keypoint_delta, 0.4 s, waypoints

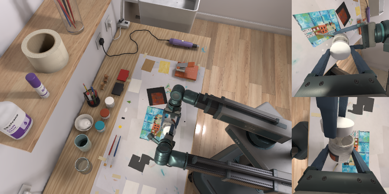R 141 1157 451, -11 92 -37, -95 1 30, 66. L 135 1100 391, 24 68 69, 39 -72 57, 65. Camera 1252, 1 88 48, 100 -1 0

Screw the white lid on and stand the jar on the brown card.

R499500499492500503510500498 L490501509494505496503492507
